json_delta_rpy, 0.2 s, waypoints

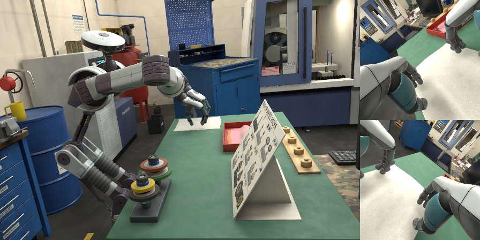R 617 -13 41, 0 1 -100, 100 8 0, 42, tips 21 27 153, 30 89 154, 6 89 154. L 636 179 37, 1 0 -100, -97 24 0, 42, tips 21 -27 153, 30 -89 155, 6 -89 154. Base. Camera 668 -1687 546, -9 96 -28, 99 6 -11

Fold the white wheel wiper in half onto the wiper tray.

{"right": {"position": {"x": 3.5, "y": -0.7, "z": -4.0}, "thumb": {"thumb_x": 0.1, "thumb_y": -0.3, "thumb_z": 0.0}, "index": {"index_x": -0.1, "index_y": -0.8, "index_z": 0.0}, "middle": {"middle_x": 0.0, "middle_y": 0.1, "middle_z": 0.0}}, "left": {"position": {"x": 1.4, "y": -1.4, "z": -5.0}, "thumb": {"thumb_x": 0.2, "thumb_y": -0.5, "thumb_z": 0.1}, "index": {"index_x": 0.0, "index_y": -0.1, "index_z": 0.0}, "middle": {"middle_x": 0.0, "middle_y": -0.5, "middle_z": 0.0}}, "base": {"forward": 0.1, "left": 0.0, "turn_left": 0.0}}
